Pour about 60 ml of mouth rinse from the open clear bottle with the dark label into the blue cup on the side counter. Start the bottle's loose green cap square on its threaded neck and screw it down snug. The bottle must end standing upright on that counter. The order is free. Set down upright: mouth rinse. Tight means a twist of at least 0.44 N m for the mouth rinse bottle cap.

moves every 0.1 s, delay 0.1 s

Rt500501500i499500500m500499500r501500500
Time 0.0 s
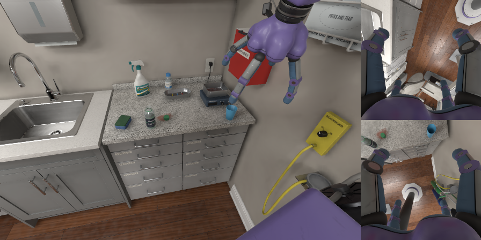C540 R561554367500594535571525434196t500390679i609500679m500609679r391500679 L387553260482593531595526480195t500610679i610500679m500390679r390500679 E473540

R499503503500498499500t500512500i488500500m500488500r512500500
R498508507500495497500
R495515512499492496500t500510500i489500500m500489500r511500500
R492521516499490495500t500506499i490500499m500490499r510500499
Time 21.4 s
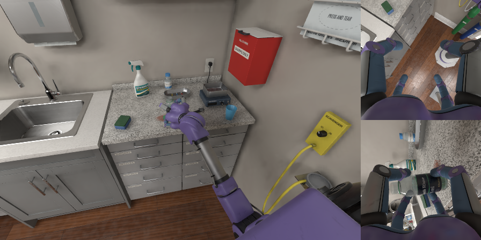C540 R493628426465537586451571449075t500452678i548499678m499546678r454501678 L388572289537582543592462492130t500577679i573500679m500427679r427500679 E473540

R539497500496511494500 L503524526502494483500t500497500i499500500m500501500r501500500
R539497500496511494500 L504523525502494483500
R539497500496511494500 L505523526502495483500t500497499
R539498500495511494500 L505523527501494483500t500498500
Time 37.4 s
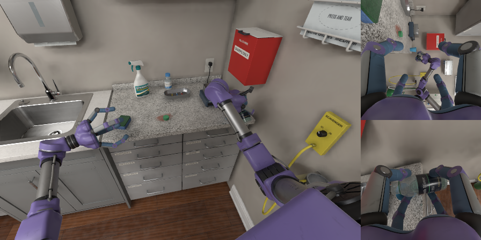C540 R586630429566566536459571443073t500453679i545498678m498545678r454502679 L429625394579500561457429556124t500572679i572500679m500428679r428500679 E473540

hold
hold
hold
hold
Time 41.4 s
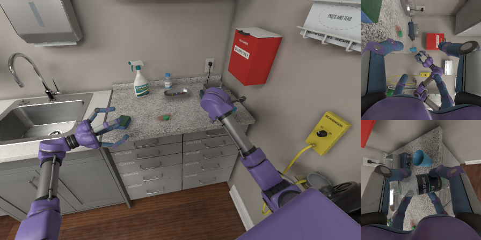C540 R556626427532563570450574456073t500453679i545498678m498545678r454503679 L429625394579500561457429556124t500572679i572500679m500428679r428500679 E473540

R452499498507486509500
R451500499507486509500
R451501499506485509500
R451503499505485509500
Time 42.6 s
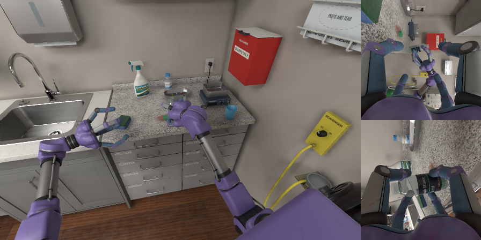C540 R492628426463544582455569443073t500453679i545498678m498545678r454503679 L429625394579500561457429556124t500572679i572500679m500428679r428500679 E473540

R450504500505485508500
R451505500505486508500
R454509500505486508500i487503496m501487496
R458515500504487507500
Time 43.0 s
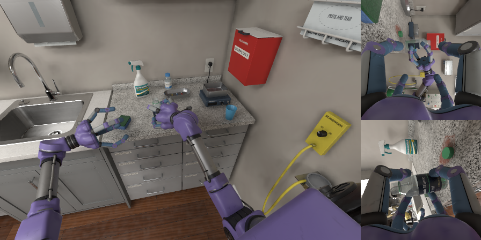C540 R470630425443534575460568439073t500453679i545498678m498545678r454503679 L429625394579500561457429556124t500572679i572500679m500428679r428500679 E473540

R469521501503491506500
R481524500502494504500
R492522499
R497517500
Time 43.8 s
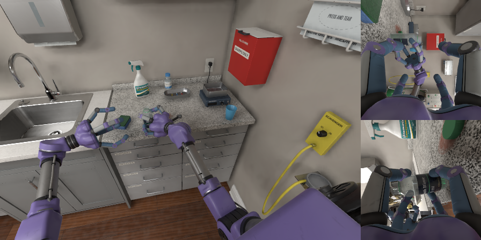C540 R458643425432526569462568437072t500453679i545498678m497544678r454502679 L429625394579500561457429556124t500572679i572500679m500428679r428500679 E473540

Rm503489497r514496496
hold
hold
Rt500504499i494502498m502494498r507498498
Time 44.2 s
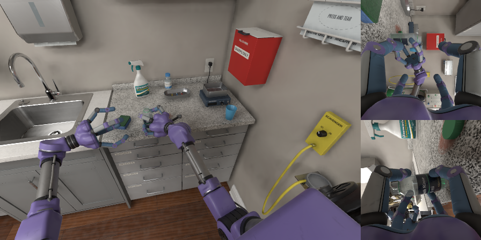C540 R458643425432526569462568437072t500453679i545497678m497544678r454502679 L429625394579500561457429556124t500572679i572500679m500428679r428500679 E473540

Rt500501500i500501500m500500499r500501500
Rt500498500i502500500m500502500r498500500
Rt500496500i504500500m500504500r496500500
Rt500489500i512501500m502512501r489499500
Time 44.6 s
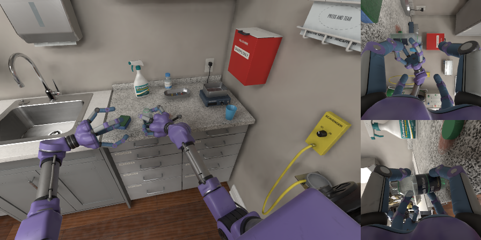C540 R458643425432526569462568437075t500451679i546497678m496546678r452502679 L429625394579500561457429556124t500572679i572500679m500428679r428500679 E473540

Rt500485499i517503500m503516500r486498499
Rt500491499i512502500m503512500r490498499
Rt500497500i506502500r495499500
hold
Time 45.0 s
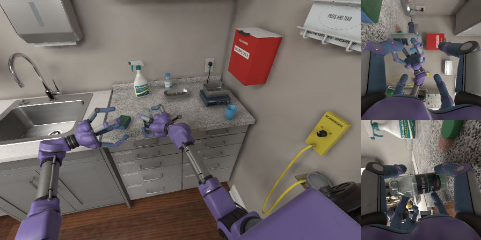C540 R458643425432526569462568437103t500438678i561499679m499560678r440500679 L429625394579500561457429556124t500572679i572500679m500428679r428500679 E473540

hold
R500500499t500501500
hold
R502498497
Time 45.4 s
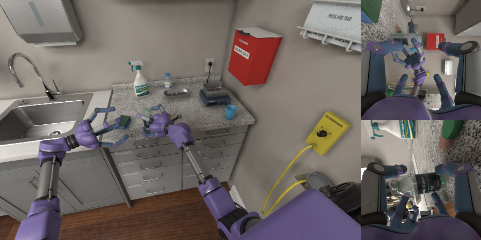C540 R458643425432526569462568437102t500439679i561500679m499561678r439500679 L429625394579500561457429556124t500572679i572500679m500428679r428500679 E473540

R506495494
R511492489
R515490484
R517488483
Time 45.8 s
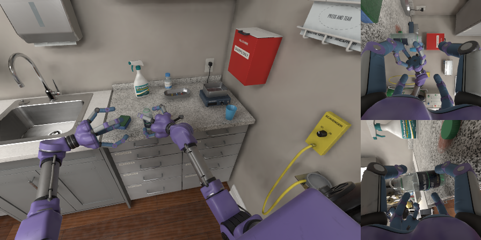C540 R461641421432526569462568437102t500439679i561500679m499561678r439500679 L429625394579500561457429556124t500572679i572500679m500428679r428500679 E473540

R517488484
R512491488
hold
R501499499
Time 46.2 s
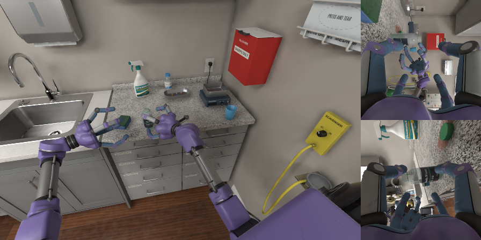C540 R467636415432526569462568437102t500439679i561500679m499561678r439500679 L429625394579500561457429556124t500572679i572500679m500428679r428500679 E473540

hold
hold
R509493501498498497500t500506500i494500500m501495500r506500499
R519487503495497494500t500512500i488500500m501489500r512500499
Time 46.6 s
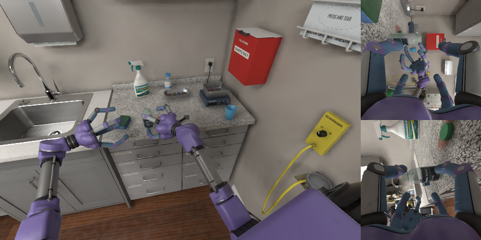C540 R468636415432527568463568437102t500439679i561500679m499561678r439500679 L429625394579500561457429556124t500572679i572500679m500428679r428500679 E473540

R525489513492498491500t500512500m500489500r512500500
R526498523489499488500t500512500i488500500m500489500r511500500
R527504532487502487500t500512500i488500500m500489500r511500500
R528507537486504487500t500512500i488500500m500489500r512500500
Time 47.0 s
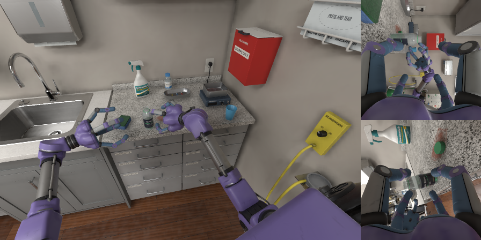C540 R478634422436544562474564428075t500454679i548500679m500548679r452500679 L429625394579500561457429556124t500572679i572500679m500428679r428500679 E473540

R526508539486506487500t500510500i488500500m500489500r512500500
R523508540486507488500t500505500i495500500m500490500r505500500
R520508538486508489500t500503500i495500500m500496500r505500500
R516507535485509489500t500501500i499500500r501500500
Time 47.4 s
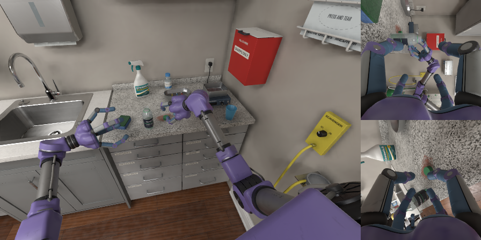C540 R489638438450566556477552418051t500465679i536500679m500536679r463500679 L429625394579500561457429556124t500572679i572500679m500428679r428500679 E473540

R510506531485508489500t500504499i494500498m500496498r506500498
R504503526485507489500t500499500i499500500m500499500r501500500
R497502519485505489500t500503499i495500499m500496499r504500499
R490500512485504488500t500499501i501500501m500500501r500500501
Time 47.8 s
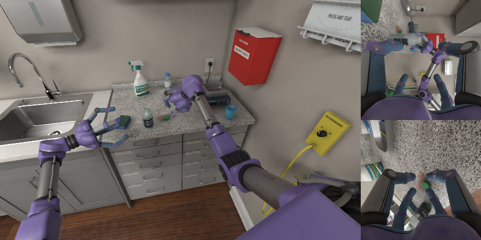C540 R493641450467584543475537410047t500467678i533500678m500534678r467500678 L429625394579500561457429556124t500572679i572500679m500428679r428500679 E473540

R483499503485502487500r500500501
R477496497486501487500
R475496491488499488500
R476497488490497489500
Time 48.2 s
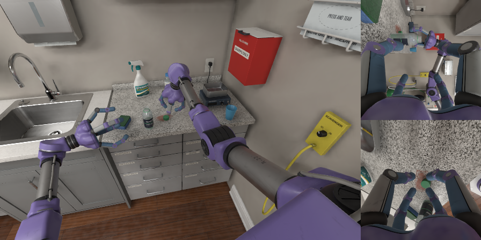C540 R487641451483595525478521405048t500467679i533500679m500534679r466500679 L429625394579500561457429556124t500572679i572500679m500428679r428500679 E473540

R482502488493497492500
R487505492496498495500
R494505495
R498501499500500499500
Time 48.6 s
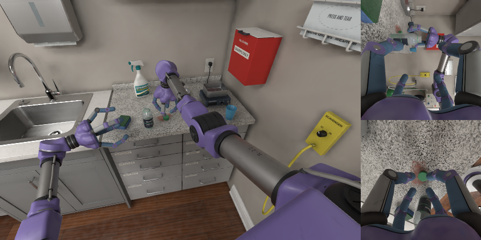C540 R480642446493598516484514402048t500467679i533500679m500534679r466500679 L429625394579500561457429556124t500572679i572500679m500428679r428500679 E473540

R500501500
hold
hold
R500510500
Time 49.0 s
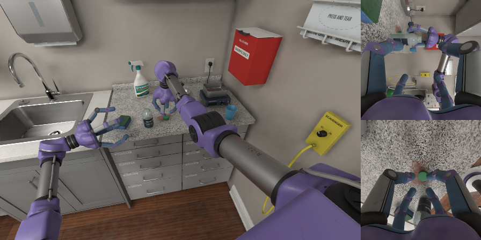C540 R480642446493598516484515402048t500467679i533500679m500534679r466500679 L429625394579500561457429556124t500572679i572500679m500428679r428500679 E473540

R499520501
R499524501
R499520501
R500517501
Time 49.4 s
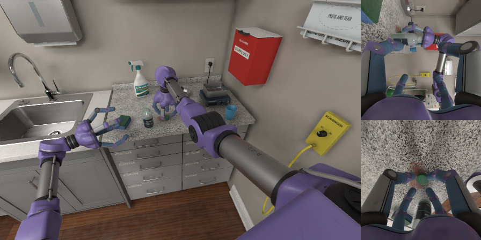C540 R480649446493599516484514402048t500467679i533500679m500534679r466500679 L429625394579500561457429556124t500572679i572500679m500428679r428500679 E473540

R500513499
R500507493498500499500
R501504486495499498500
R500502481492499497500
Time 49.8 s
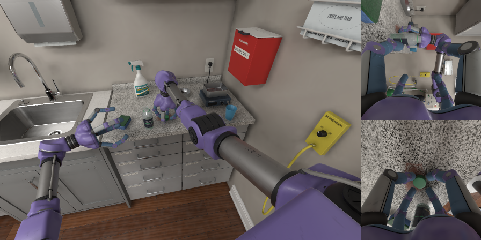C540 R480654444494599514484513402048t500467679i533500679m500534679r466500679 L429625394579500561457429556124t500572679i572500679m500428679r428500679 E473540

R500502478491499497500
R500501478492499497500
R501502483493499497500
R500501495
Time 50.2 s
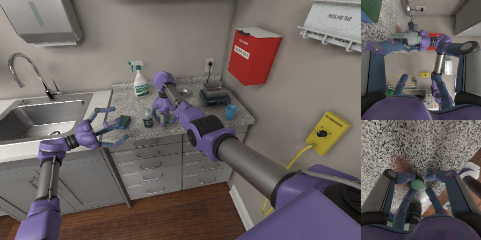C540 R480655435498600503486503401047t500467679i533500679m500533679r466500679 L429625394579500561457429556124t500572679i572500679m500428679r428500679 E473540

R500500506498500499500
R500500508
Rt500499500
R500500501
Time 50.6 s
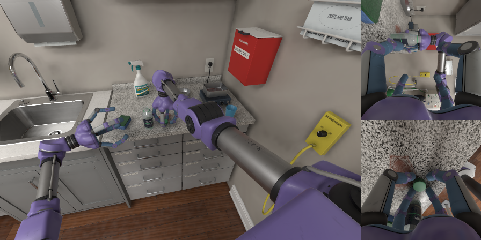C540 R480655436500600500486500401047t500467679i533500679m500533679r467500679 L429625394579500561457429556124t500572679i572500679m500428679r428500679 E473540

hold
hold
R497500500
R495500499
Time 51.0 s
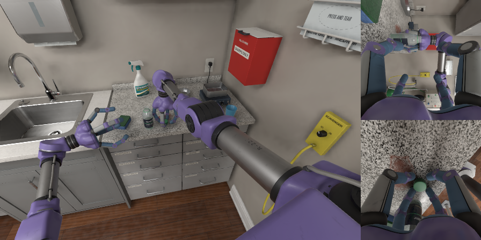C540 R480655436500600500486500401048t500466679i533500679m500533679r467500679 L429625394579500561457429556124t500572679i572500679m500428679r428500679 E473540

R495500499
hold
hold
Rt500505500i495500500m500496500r506500500
